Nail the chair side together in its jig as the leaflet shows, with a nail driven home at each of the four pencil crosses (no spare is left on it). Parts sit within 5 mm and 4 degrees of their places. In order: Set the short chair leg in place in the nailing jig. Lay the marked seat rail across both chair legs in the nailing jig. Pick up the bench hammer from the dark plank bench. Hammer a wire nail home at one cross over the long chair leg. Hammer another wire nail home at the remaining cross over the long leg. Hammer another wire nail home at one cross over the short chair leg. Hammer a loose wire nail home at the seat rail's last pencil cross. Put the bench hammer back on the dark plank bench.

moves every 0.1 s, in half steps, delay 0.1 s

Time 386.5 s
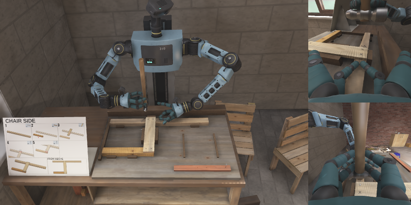C538 R469723537600500497497499400016t520485630i519517631m481517631r481483631e389738610 L490753537403522486486500599112t518591617i519409617m481491631r481509632e595694574

Ri496463477m496461475r496537476 L492492501
Ri496463477m496461475r496537476 L492492501500500506500
Ri496463477m496461475r496537476 L492492501499500507500
Ri496463477m496461475r496537476 L490494502499500507500
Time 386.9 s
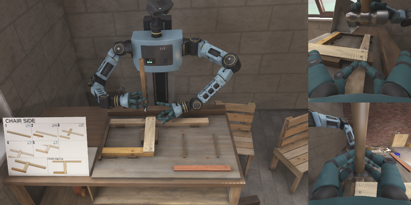C538 R469723537600500497497499400016t520485630i519517631m481517631r481483631e389738610 L488752536403519486486500599112t518591617i519409617m481491631r481509632e595695574

Ri496463477m496461475r496537476 L490494502498500506500
Ri496463477m496461475r496537476 L489496501498500506500
Ri496463477m496461475r496537476 L490496499499500507500
Ri496463477m496461475r496537476 L492498501
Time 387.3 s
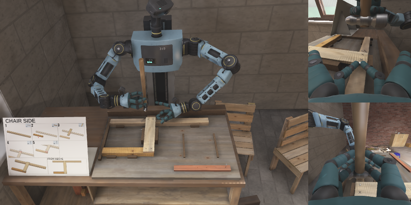C538 R469723537600500497497499400016t520485630i519517631m481517631r481483631e389738610 L487751536402516486486500599112t518591617i519409617m481492631r481509632e594696573

Ri496463476m496461474r496537476 L493498502499500504500
Ri496463476m496461474r496537476 L495498503
Ri496463477m496461475r496537476 L496498502
Ri496463477m496461475r496537476
